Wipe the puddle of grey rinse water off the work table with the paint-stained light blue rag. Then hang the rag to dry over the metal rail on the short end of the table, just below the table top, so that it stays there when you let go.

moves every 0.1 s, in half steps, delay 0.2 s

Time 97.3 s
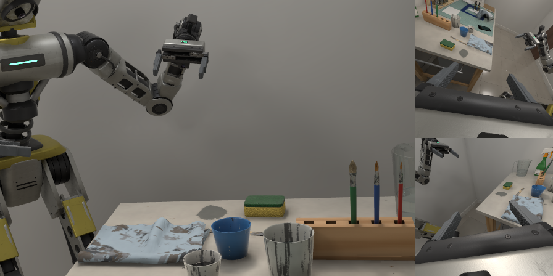C514 R396584578586526543547489413110e304604600 L474564670484544412401487511110e452596753

hold
L499506488
L497516467502500499493
L495524444
L494532426502500496489
L493538415502500496500
L493542408502500496495
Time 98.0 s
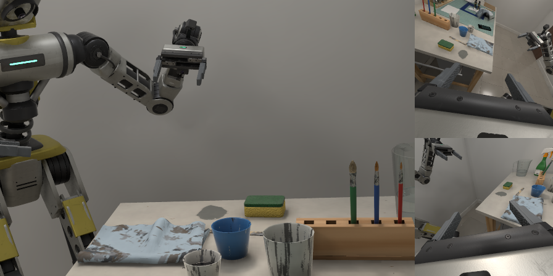C514 R396584578586526543547489413110e304604600 L474568661485545412401488511097e453595752

L491544406502500496500
L491544406504500495495
L493542405e538496444
L493542405502500496495e527514427
L493542405502500496500e517524417
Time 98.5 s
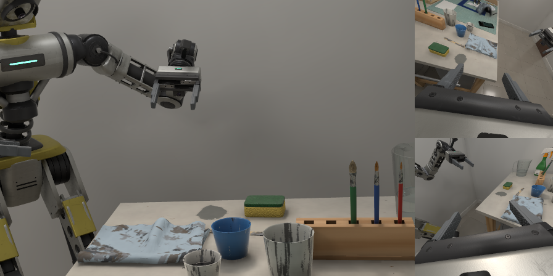C514 R396584578586526543547489413110e304604600 L471580636486549414401491511087e463590746

L493542405502500496495e508528411
L493542405502500496500e500530407
L492542403502500496495
L492544403504500495500
L492544403504500495495
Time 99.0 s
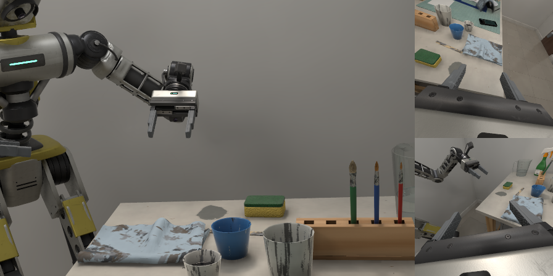C514 R396584578586526543547489413110e304604600 L470592610487551415401495512072e467596723

L493542405502500496500
L491542406502500496495
L493542408502500496500
L492540413503500498500
L493532428503500498500
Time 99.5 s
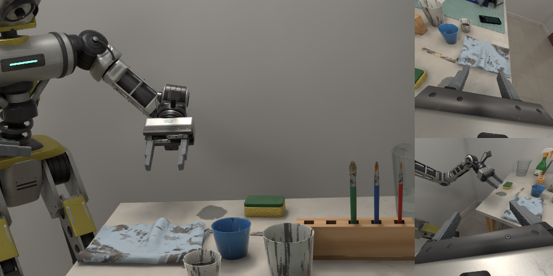C514 R396584578586526543547489413110e304604599 L467603584489554417401498512062e464599699

L496522445
L497514467
L499506488499498498497
L499502498502498499497
L500500500500500500500
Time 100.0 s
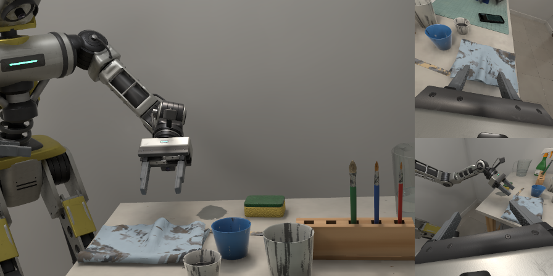C514 R396584578586526543547489413110e304604599 L466610569489556418401500512061e459597684

hold
L501502502500500500500
hold
L500500500
hold
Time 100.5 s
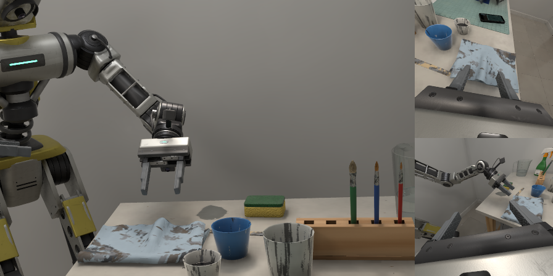C514 R396584578586526543547489413110e304604599 L466610570490556418401500512059e459597684

hold
L498512491
L499530478
L499542468
L499546466
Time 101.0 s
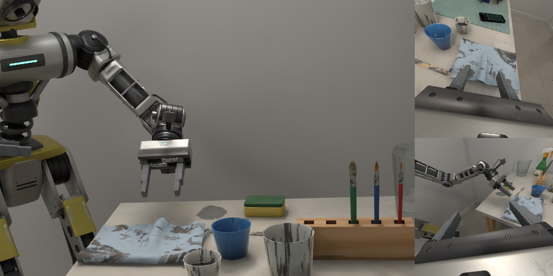C514 R396584578586526543547489413110e304604599 L466612568490556418401500512059e458597683

L497542472
L498536481
L500532490
L500530493
L500522497
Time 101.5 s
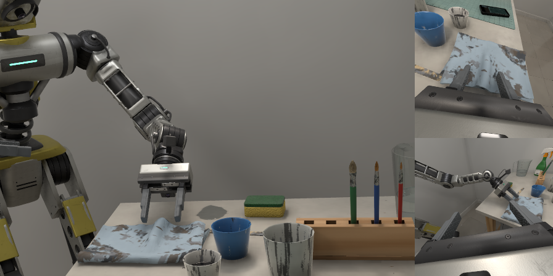C514 R396584578586526543547489413110e304604599 L466623561490556418401500512059e454597677

hold
hold
L500500500500500500490
L500500500500500500490
L500500500500500500490
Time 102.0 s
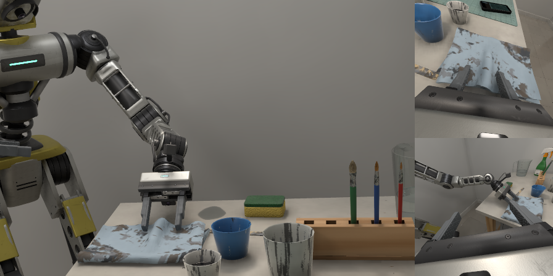C514 R396584578586526543547489413110e304604599 L466627560490556418401500512059e453597676

L500500500500500500490
L500500500500500500490
L500500500500500500490
L500500500500500500490
L500500500500500500490
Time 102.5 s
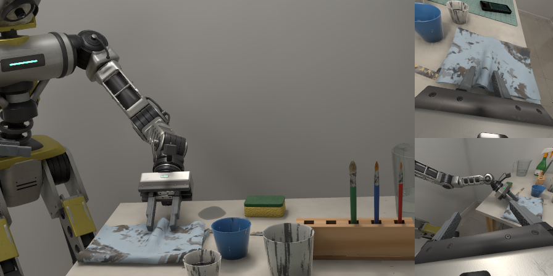C514 R396584578586526543547489413110e304604599 L466627560490556418401500512029e453597676

L500500500500500500490
L500500500500500500490
L500500500500500500491
L500500500500500500495
hold
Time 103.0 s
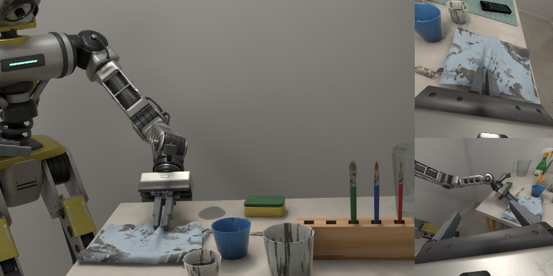C514 R396584578586526543547489413110e304604599 L465627560490556418401500512008e453597676

hold
hold
hold
L500478503
L500456507
